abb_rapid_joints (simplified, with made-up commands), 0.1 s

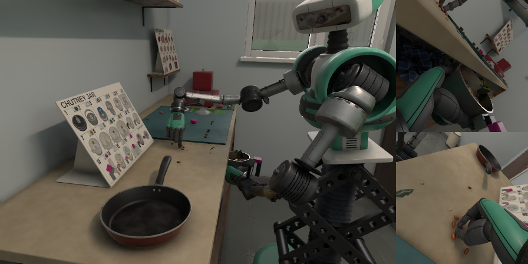R joints 64 16 -36 52 75 -90 -80, 592 -112 815, 0 0 -100, -13 99 0, 0, tips 15 38 124, 16 56 126, 7 43 74, -10 40 66, -22 39 60. L joints 40 23 -95 80 59 29 67, 341 -167 720, -20 -98 -6, -98 20 0, 96, tips 11 8 124, 21 -112 120, 3 -107 125, -13 -103 122, -28 -101 104. Torso joints 226. Base. Camera 342 967 1244, 15 -94 -32, -99 -17 3
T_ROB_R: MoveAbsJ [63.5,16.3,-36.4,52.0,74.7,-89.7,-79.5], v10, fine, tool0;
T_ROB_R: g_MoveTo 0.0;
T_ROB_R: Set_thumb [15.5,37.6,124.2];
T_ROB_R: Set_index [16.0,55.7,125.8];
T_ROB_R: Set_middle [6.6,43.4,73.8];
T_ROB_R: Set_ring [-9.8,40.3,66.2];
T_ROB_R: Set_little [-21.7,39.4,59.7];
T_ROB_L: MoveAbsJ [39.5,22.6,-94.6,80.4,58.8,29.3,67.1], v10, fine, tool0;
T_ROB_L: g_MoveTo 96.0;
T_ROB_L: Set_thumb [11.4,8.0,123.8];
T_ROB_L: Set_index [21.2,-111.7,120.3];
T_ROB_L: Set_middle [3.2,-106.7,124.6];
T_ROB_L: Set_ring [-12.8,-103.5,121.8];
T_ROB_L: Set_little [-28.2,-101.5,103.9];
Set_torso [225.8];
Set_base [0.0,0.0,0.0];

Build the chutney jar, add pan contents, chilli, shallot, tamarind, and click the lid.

T_ROB_R: MoveAbsJ [63.5,16.3,-36.5,52.0,74.6,-89.7,-79.5], v10, fine, tool0;
T_ROB_R: Set_thumb [14.8,37.1,124.3];
T_ROB_R: Set_index [15.1,57.1,126.2];
T_ROB_R: Set_ring [-9.8,40.3,66.3];
T_ROB_R: Set_little [-21.5,39.4,59.8];
T_ROB_L: MoveAbsJ [39.5,22.8,-94.5,80.7,58.9,29.1,67.0], v30, fine, tool0;
T_ROB_L: g_MoveTo 86.9;
T_ROB_L: Set_thumb [15.3,-26.0,126.8];
T_ROB_L: Set_index [20.9,-94.1,125.4];
T_ROB_L: Set_middle [4.5,-91.1,125.1];
T_ROB_L: Set_ring [-11.9,-98.7,122.8];
T_ROB_L: Set_little [-28.2,-101.1,104.5];
